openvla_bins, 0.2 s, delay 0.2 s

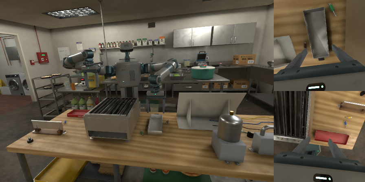R -374 -45 1130, 6 96 27, -98 0 19, 81. L 150 163 1064, 6 96 27, -98 0 20, 112. Base. Camera 553, -6 -96 -27

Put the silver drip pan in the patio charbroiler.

128 128 128 128 128 128 162 128 144 132 128 128 128 223 128 128 128
